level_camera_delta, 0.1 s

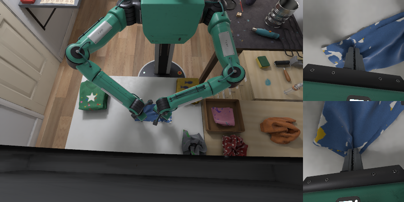R -91 949 265, 0 100 0, 70 0 -72, 3. L 56 947 269, 0 100 0, -78 0 63, 2. Base. Camera 970, -1 93 37, 100 1 0

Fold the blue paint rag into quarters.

R499501501500500500499 L500502500500500500498 B500500500
